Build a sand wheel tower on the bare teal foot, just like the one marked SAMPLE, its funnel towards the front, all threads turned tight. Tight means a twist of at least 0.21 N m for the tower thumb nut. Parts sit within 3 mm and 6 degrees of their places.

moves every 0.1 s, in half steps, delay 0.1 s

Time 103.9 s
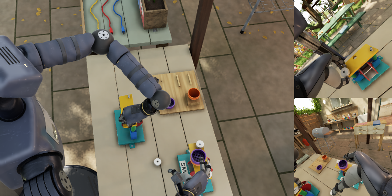C559 R540774347475564573595500533096t515488623i521606624m504606625r487607622l472604602e479737241 L492806407500600500599500510031t516477624i524432625m506431625r490457556l478459551e463738454

L498500500500390500500t500501500i500497500r500501502l500501502e446514569
L498500500500390500500t499500500m500499500r500503503l500501504
L500498500500390498500r500501505l500501503
L500500500500390498500m500499501r500501503l501501505e425498570
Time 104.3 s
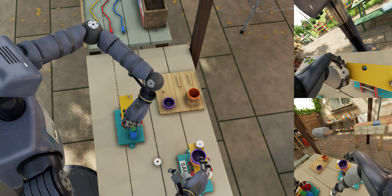C559 R540774347475564572595500533096t515488623i521606624m504606625r487607622l472604602e480737241 L492806407500600500560500580035t516479624i524429625m506429625r490459558l478460554e451741468

L502500502500390500500t499500500r500499505l501501504
L500500500498396500500r500501505l501501504
L500500500500406498500r500501504l500500502e448478541
L500500500500418498500r500500502l500500501
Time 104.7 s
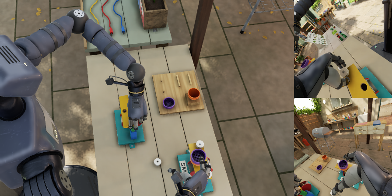C559 R540774347475564572594500533096t515488623i521606624m504606625r487607622l472604602e480737241 L492806407499600500486500599035t515479624i524429625m506428626r490459564l479461559e437740481

L500498498498426498500r500500501
L498500498498430500500
L498500500500430500500t500499500i500501500m500501500
L498500500500426500500t500495500i500505500m500506500e478552497
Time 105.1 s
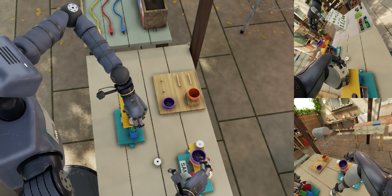C559 R540774347475564572595500533096t515488623i521606624m504606625r487607622l472604602e480737241 L492806407500600500436500577035t515479624i524429625m506428626r490460566l478461559e430737486

L500500500500416500500
L502500502500404500500t500495500i500506500m500506500
L504498501500396498500t500496500i500505500m500501500
L504498501500446498500t500496500m500501499
